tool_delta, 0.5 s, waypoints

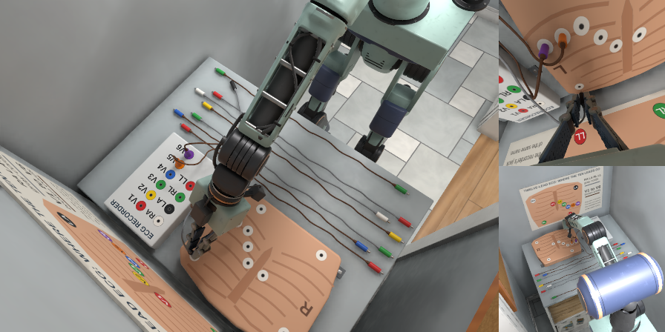R -152 733 126, -42 82 -38, 64 -3 -77, 11. Base. Camera 828, -5 92 39, 100 5 0

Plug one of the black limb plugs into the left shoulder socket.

R503500507500500500496 B499500500
